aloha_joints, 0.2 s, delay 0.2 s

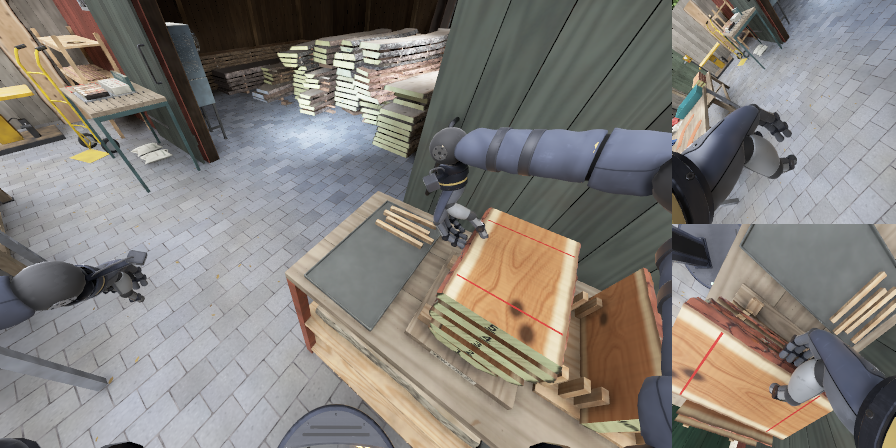R joints 109 38 -120 85 103 -99 -9, 480 -316 1100, -56 -68 -47, 30 36 -88, 44, tips 15 18 124, 21 76 125, 4 77 126, -12 76 121, -27 79 109. L joints 50 100 -74 124 41 -54 81, 405 485 991, 0 0 -100, -84 -55 0, 29, tips 14 -25 124, 24 -68 125, 6 -69 126, -10 -40 66, -22 -39 59. Torso joints 783. Base. Head 0 45. Camera 132 1 1497, 71 0 -71, 0 -100 0
[0.872, 1.737, -1.294, 2.168, 0.717, -0.942, 1.419, 0.30, 0.014, -0.025, 0.124, 0.024, -0.068, 0.125, 0.006, -0.069, 0.126, -0.010, -0.040, 0.066, -0.022, -0.039, 0.059, 1.906, 0.657, -2.094, 1.484, 1.797, -1.722, -0.162, 0.46, 0.015, 0.018, 0.124, 0.021, 0.076, 0.125, 0.004, 0.077, 0.126, -0.012, 0.076, 0.121, -0.027, 0.079, 0.109, 0.783, 0.000, 0.000, 0.000, 0.001, 0.786]

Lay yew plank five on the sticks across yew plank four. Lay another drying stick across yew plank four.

[0.873, 1.738, -1.293, 2.171, 0.716, -0.943, 1.420, 0.30, 0.015, -0.025, 0.124, 0.024, -0.068, 0.125, 0.006, -0.069, 0.126, -0.010, -0.040, 0.065, -0.021, -0.039, 0.059, 1.907, 0.663, -2.096, 1.489, 1.795, -1.724, -0.162, 0.45, 0.015, 0.017, 0.125, 0.021, 0.077, 0.125, 0.004, 0.075, 0.125, -0.012, 0.077, 0.121, -0.027, 0.079, 0.109, 0.783, 0.000, 0.000, 0.000, 0.001, 0.786]
